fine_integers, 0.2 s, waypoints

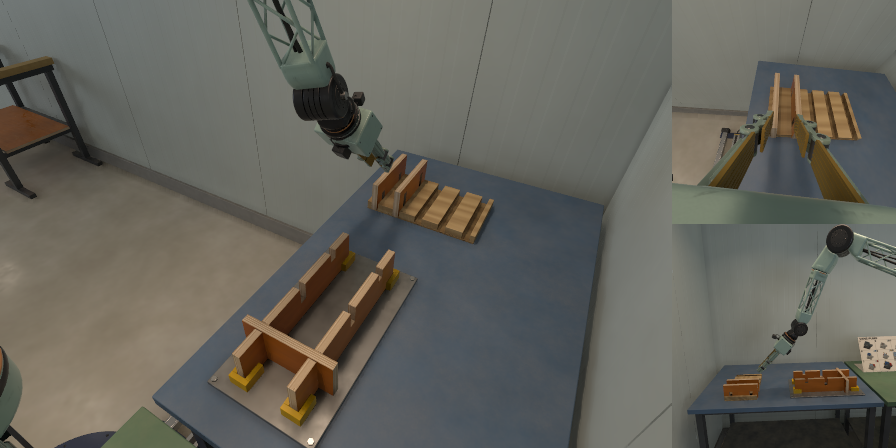R 954 -396 196, 68 -8 -73, -10 -99 1, 43. Base. Camera 86 -778 743, 67 40 -63, 50 -86 -1
95366,-39648,19552,28738,-1395,11291,4266,0,0,0

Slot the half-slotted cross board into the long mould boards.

101516,-38837,19132,29008,-351,11679,4265,-7,9,1
